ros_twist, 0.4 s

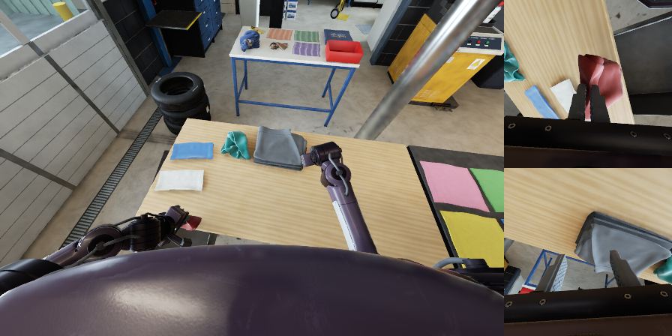R 543 -258 1034, 49 -14 -86, -14 96 -24, 60. L 289 244 1019, 40 -8 -91, -75 55 -38, 6. Base. Head 0 58. Camera 123 2 1642, 53 0 -85, 0 -100 0

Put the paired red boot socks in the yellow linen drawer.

right_twist: {linear: {x: -0.001, y: 0.000, z: 0.001}, angular: {x: 0.00, y: 0.00, z: 0.00}}
right_gripper: {position: 0.060}
left_twist: {linear: {x: -0.086, y: 0.070, z: -0.031}, angular: {x: 0.01, y: 0.00, z: -0.01}}
left_gripper: {position: 0.006}
cmd_vel: {linear: {x: 0.000, y: 0.000}, angular: {z: 0.000}}
head: {pan: 0.00, tilt: 0.00}
